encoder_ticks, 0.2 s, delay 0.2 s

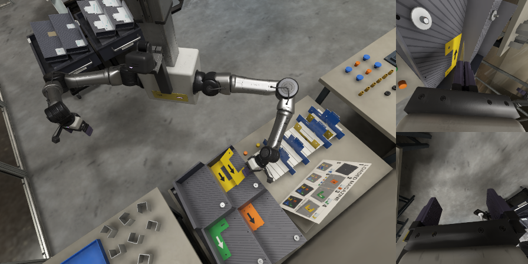R joints 113 68 -86 113 108 -109 49, 420 -360 451, 0 0 -100, 0 -100 0, 94. L joints 24 97 -48 107 135 -39 14, 418 480 210, 42 -55 -72, 35 -64 69, 1. Torso joints 263. Base. Camera 774 389 1385, -42 -16 -89, -20 98 -8
3332,2820,1064,3335,3281,808,2602,94,2320,3152,1505,3262,3584,1608,2209,1,263,0,0,2048

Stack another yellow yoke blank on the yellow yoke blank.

3331,2820,1064,3336,3281,809,2603,94,2310,3037,1517,3251,3482,1659,2259,0,263,0,0,2048
